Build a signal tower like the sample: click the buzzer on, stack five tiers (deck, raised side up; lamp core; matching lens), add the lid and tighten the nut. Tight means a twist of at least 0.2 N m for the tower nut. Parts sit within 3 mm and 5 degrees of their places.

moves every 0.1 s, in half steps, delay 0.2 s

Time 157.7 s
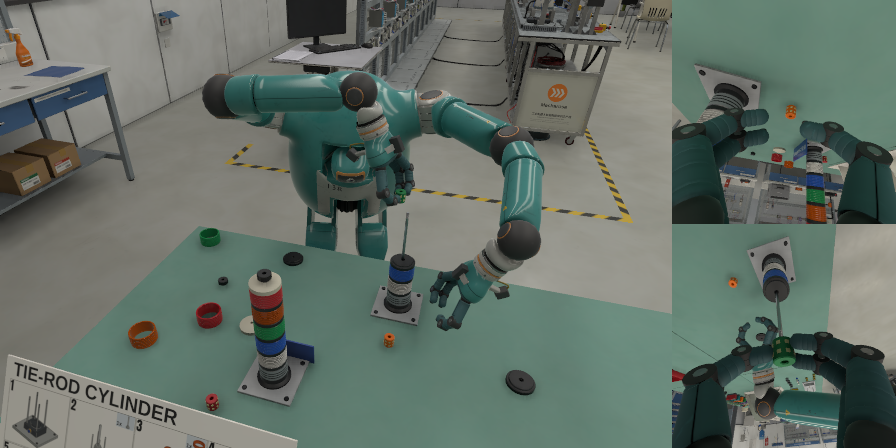C532 R537609451541590487547491588015t500482629i512514631m488514631e443567483 L553659418451586512492509401030t500524629i512477631m488477631e599594482

hold
hold
R500502500498500498500
hold
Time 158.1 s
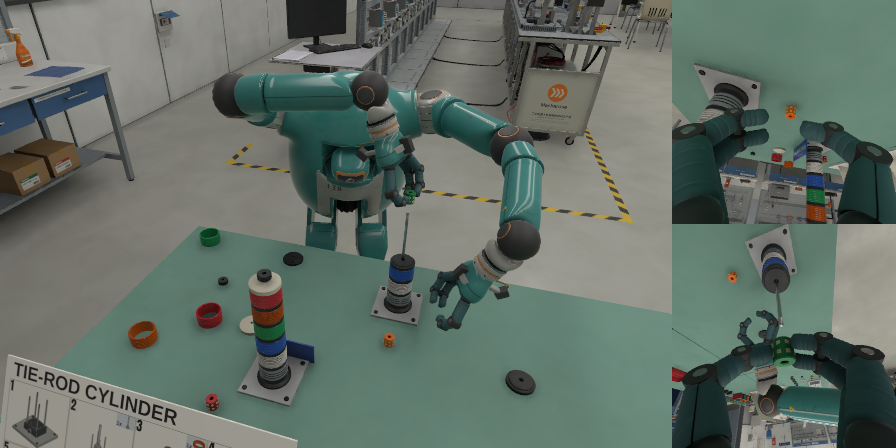C532 R540608449541590486550491586015t500482629i512514630m488514631e446567483 L552659418451586512492509401030t500524629i512477631m488477631e599594482

R500500500500500500500
hold
hold
hold
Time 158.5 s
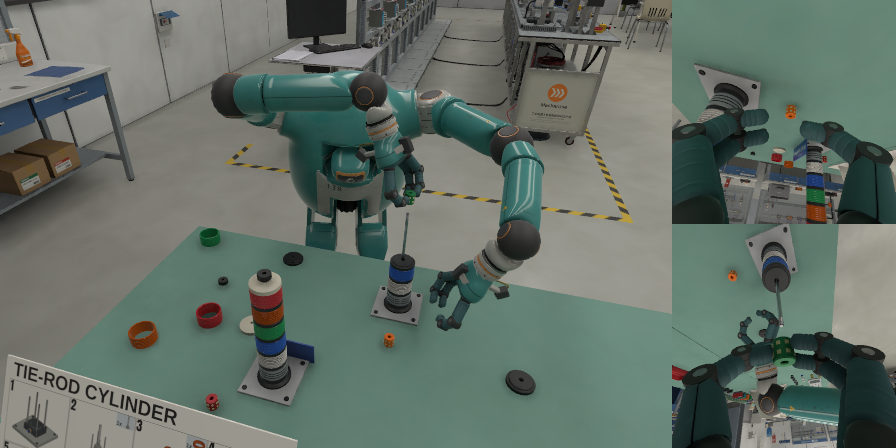C532 R540609449541590485550491586015t500482629i512514630m488514631e446567483 L552659418451586512492509401030t500524629i512477631m488477631e599594482

R500520502498500498500
R500538502498500496500
R500540502
R500534500e496506498
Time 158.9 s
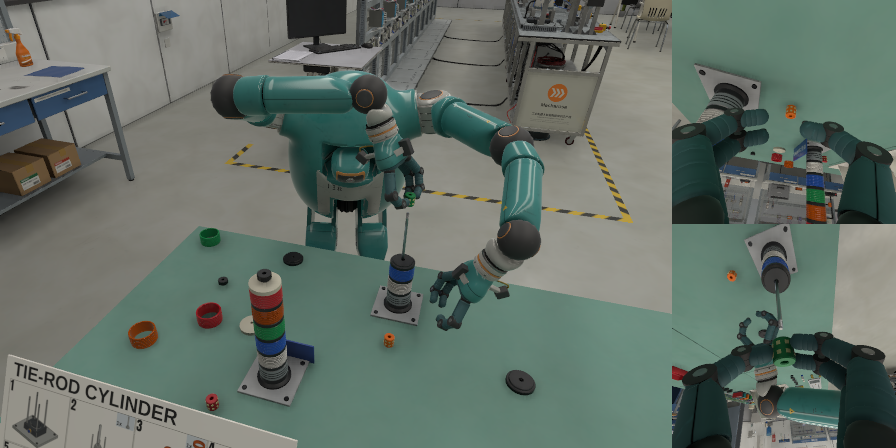C532 R540611450542589484550492586015t500482629i512514630m488514631e445567483 L553659418451586512492509401030t500524629i512477631m488477631e599594482

R500546500e492514496
R500562500e494526492
R500586500
R500596500
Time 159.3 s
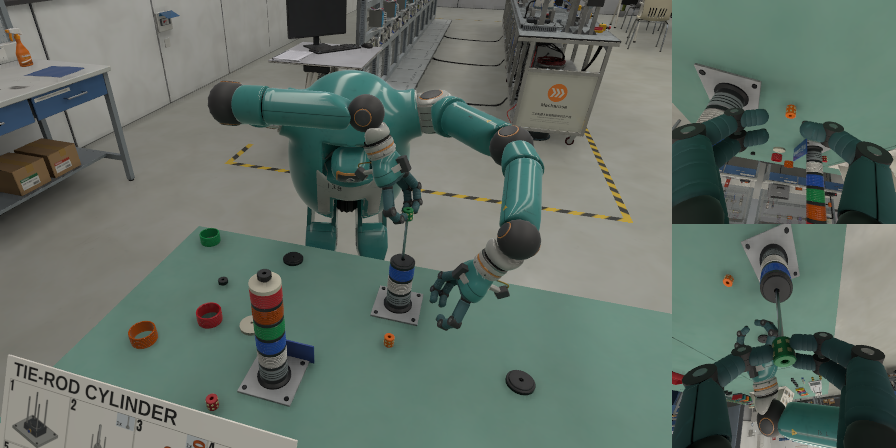C532 R540621450543589484550491586015t500482629i512513630m488514631e444570482 L552659418451586512492509401030t500524629i512477631m488477631e599594482

R500586502
R500570500498500500500
R500550500t500505498i500496499m500495498
R498534500m500496498
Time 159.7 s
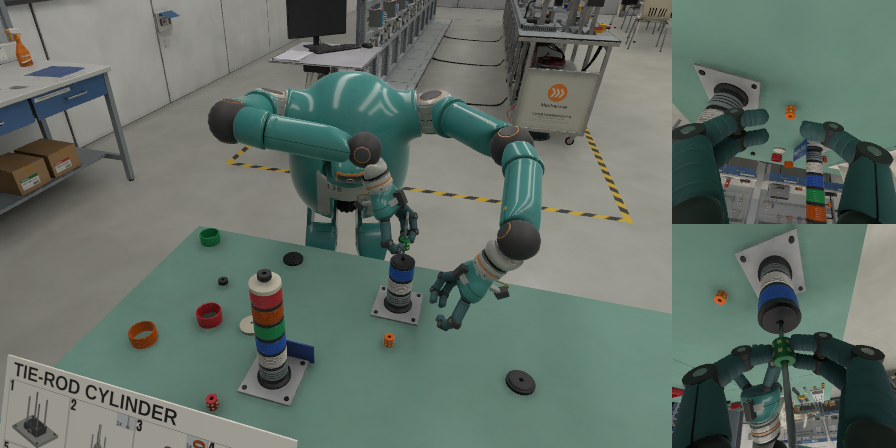C532 R540641449543589484550492586015t500482629i512513629m488514631e443581479 L552659418451586512492509401030t500524629i512477631m488477631e599594482

R500516502
Ri500497499
R500502500i500496499m500496498
Rt500506498m500495498
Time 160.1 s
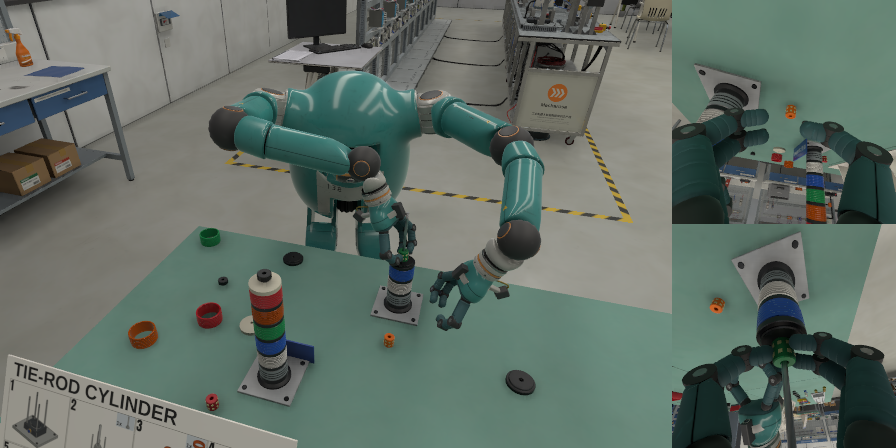C532 R540645449543589483550492586014t500482629i512513629m488514631e443583478 L552659418451586512492509401030t500524629i512477631m488477631e599594482

Rt500505498i500497499m500496498
Rt500502499i500499499m500499499
R500500500t500499500i500501500m500501500
Rt500497500i500502500m500502500
R498498502t500496500i500504500m500503500
R486484508t500496500i500505500m500504500
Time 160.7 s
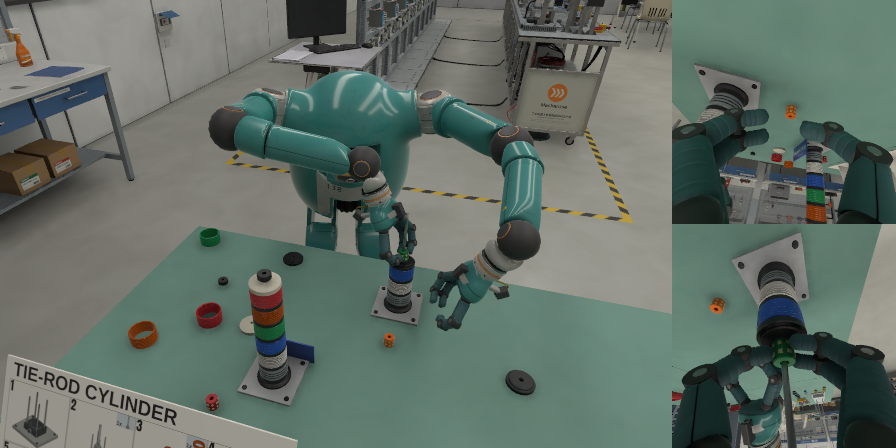C532 R540645449543589484550492586016t500482629i512513630m488515631e443583478 L552659418451586512492509401030t500524629i512477631m488477631e599594482

R470472517t500489501i500513501m500513500
R439472533500498500500t500485504i500520507m500520506
R411484548502496500500t500486507i500517508m500518507
R389496556500486500500i500512507m500511506e389490538
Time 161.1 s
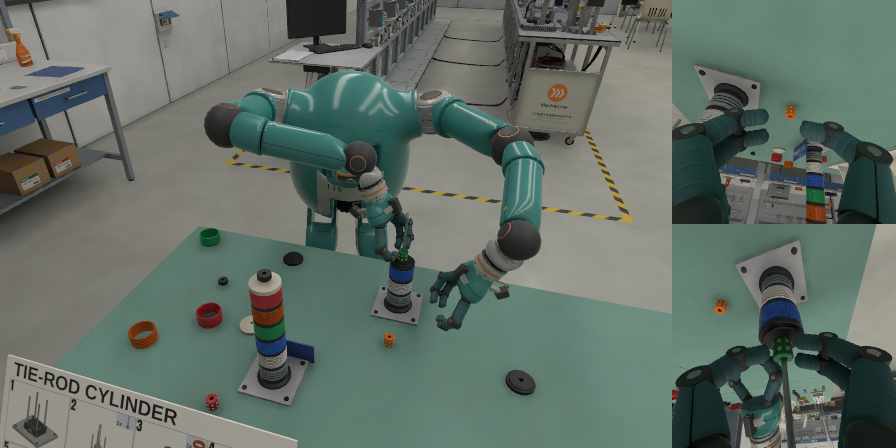C532 R537642451543589483550492586027t500476630i512520630m488520631e440581479 L553659418451586512492509401030t500524629i512477631m488477631e599594482

R381508559500476500500i500505503e379498551
R379516559500472500500
R379520559500470502500
R379518559500470502500
